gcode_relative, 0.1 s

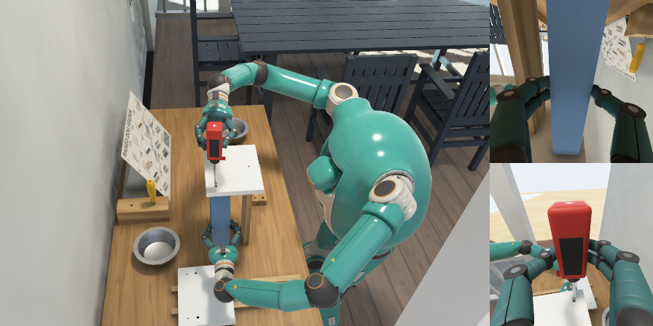R 513 73 530, 14 97 -18, 99 -14 1, 35, tips 0 -25 144, 12 27 146, -12 27 146. L 499 84 172, -3 -100 1, 100 -3 -2, 53, tips 0 35 145, 12 -35 146, -12 -36 146. Base. Camera 576 954 1283, -12 -72 -68, -99 13 4

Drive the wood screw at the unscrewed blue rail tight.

T1 G91 G1 X0.0 Y0.0 Z0.0 A0.0 B0.0 C0.0 S20.2
T2 G91 G1 X0.0 Y0.0 Z0.0 A0.0 B0.0 C0.0 S37.9
